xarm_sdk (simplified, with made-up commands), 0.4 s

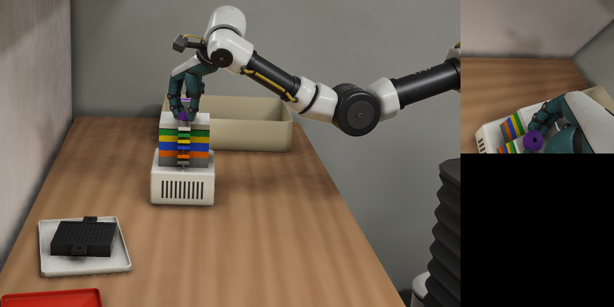R 667 -316 209, 0 0 -100, 47 -88 0, 23, tips 16 28 125, 24 66 126, 7 66 126, -10 40 66, -22 39 59. Base. Camera 948 1258 623, -23 -93 -30, -97 22 5
arm.set_servo_cartesian([667.2, -315.5, 208.7, 180.0, -0.2, 27.9])
arm.set_gripper_position(200)
arm.move_thumb(15.7, 28.4, 124.6)
arm.move_index(24.1, 65.7, 125.8)
arm.move_middle(6.6, 66.3, 125.8)
arm.move_ring(-9.6, 39.9, 65.6)
arm.move_little(-21.5, 38.6, 59.3)
base.move(0.0, 0.0, 0.0)

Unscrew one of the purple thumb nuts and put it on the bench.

arm.set_servo_cartesian([666.4, -316.1, 208.4, 180.1, -0.1, 79.9])
arm.set_gripper_position(38)
arm.move_thumb(16.8, 48.0, 117.8)
arm.move_index(22.0, 53.4, 121.6)
arm.move_middle(5.6, 54.2, 120.6)
arm.move_ring(-9.6, 39.9, 62.6)
arm.move_little(-20.4, 39.8, 56.0)
base.move(0.2, 0.0, 0.0)
